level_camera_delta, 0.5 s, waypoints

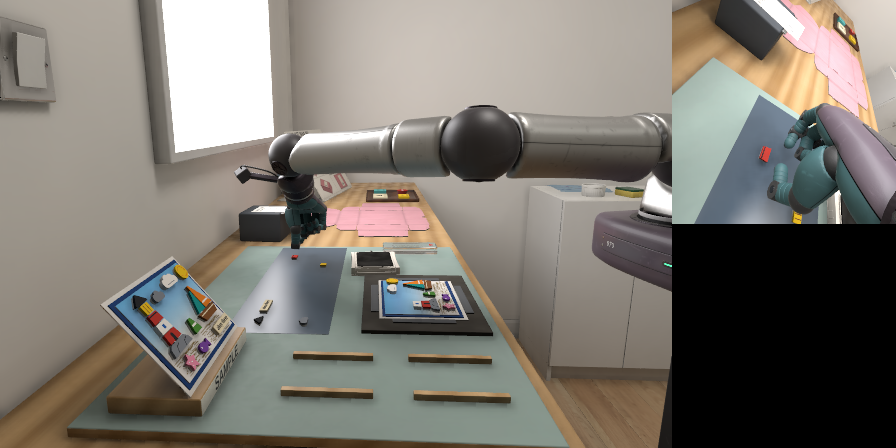R -80 263 960, 0 100 3, 15 -3 99, 11, tips 18 29 106, 17 65 108, 6 44 74, -10 40 66, -21 39 59. Base. Camera 1123, 0 22 98, 100 2 0

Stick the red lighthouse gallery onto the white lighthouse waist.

R488527507500500500499t500500500i500500500m500500500r500500500l500500500 B500500500
